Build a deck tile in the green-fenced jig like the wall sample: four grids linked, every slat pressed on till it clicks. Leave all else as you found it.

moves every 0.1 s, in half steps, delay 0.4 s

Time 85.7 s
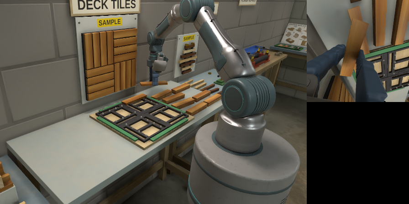C526 R509625568503599488525488404034e544516501

R454498426498538502500
R454498425498536500500
R455500426500536500500
R455502426500538500500
R455504426500538500500
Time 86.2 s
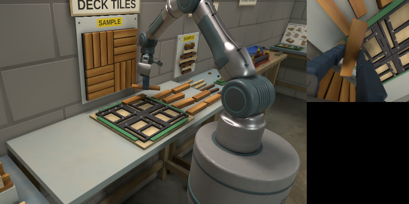C526 R496624548498599489489488401034e540507490

R455506427501536502500
R456510430499536503500
R458516432498534501500
R466522443500528500500
R477528462500518500500
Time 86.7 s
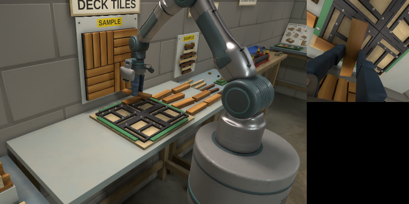C526 R483626528495599490455489411034e535502480

R489522480498510501500
R499510493
hold
R501496499
hold
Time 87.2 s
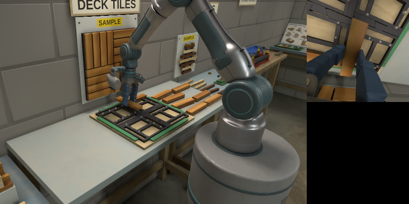C526 R474632514493599491435488425034e529501474

R501504499
R501514499503502500500
R501518499
R501516499
R501512499
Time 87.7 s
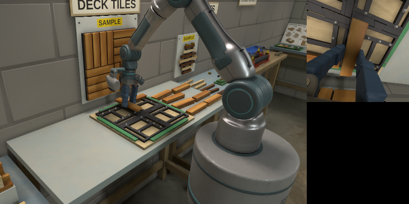C526 R474633514492599491434488426034e528502474

R501508499
R501504499500500500510
R501500499500500500506
hold
hold
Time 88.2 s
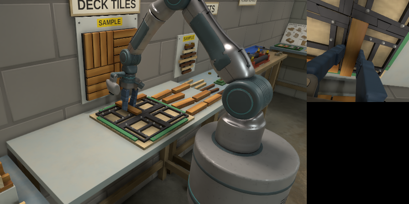C526 R474637514492599492434489426034e527504475

R501488499
R500472497503500497500
R503468500504500496500
R508480506
R516494515503500497500
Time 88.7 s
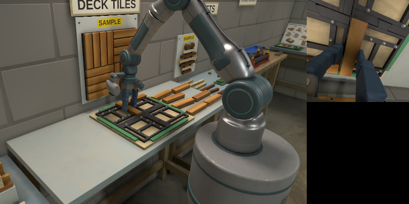C526 R474638514492599492434489426041e526504475

R522500521503500497500
R519502518503500497500
R511508509
R504516502
R501524499503500500500
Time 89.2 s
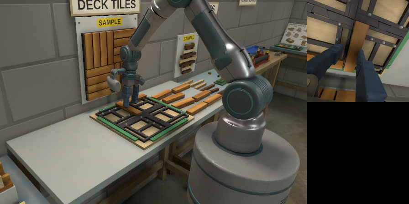C526 R476633516495600495433493426041e528502474

R502530496
R502540496
R502546496499500499500
hold
R503546497
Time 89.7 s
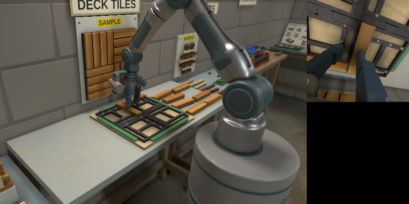C526 R478636518495600497433495426041e528503475

hold
hold
R504506499501502499500
R508470506500506500500
R528450531499518501500
R552446556500530503500
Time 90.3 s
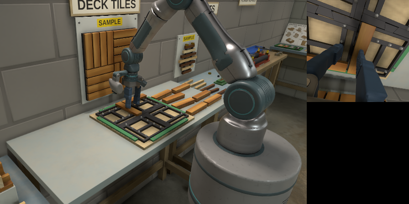C526 R478636518495600496433494426041e527504476

R563464567499536504500
R559478569497536503500
R558486570498536503500
R557488570498536503500
R559490568498536504500
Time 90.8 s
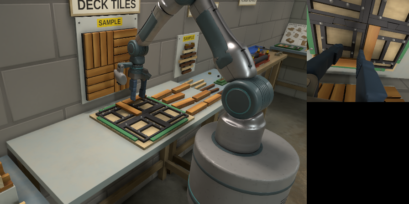C526 R485628527494600496422492438041e534499476

R556490570500536504500
R558494569500536504500
R557494569501536504500
R557496568501536504500
R557496569501536504500
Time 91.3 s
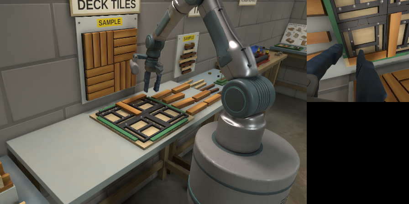C526 R501625546488599496406487468041e544500485

R557500569500536504500
R558500568500536504500
R558500566502536504500
R558500567503536504500
R555502568503538504500
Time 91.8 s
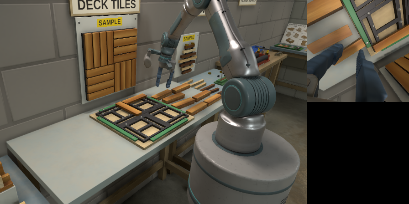C526 R517624566483599500402483502041e554503493

R554506568503538503500
R556508567503536503500
R557508569504536505500
R554512564505534504500
R550518556504530502500
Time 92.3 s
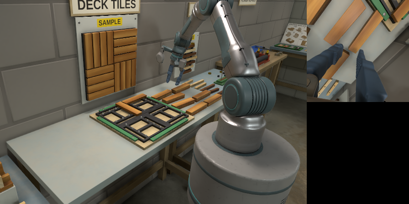C526 R532625586480598507409479536041e562509502

R537522545504524502500
R524522530503516500500
R512514511503508500500
R503502500
hold
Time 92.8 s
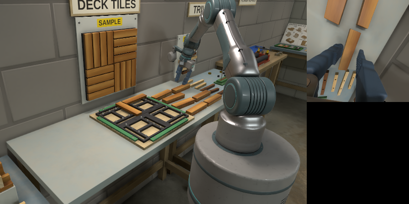C526 R547630603480597515425475561041e569519511

hold
R500518500
R499536501501500499500
R500534500
R500516497501500499496
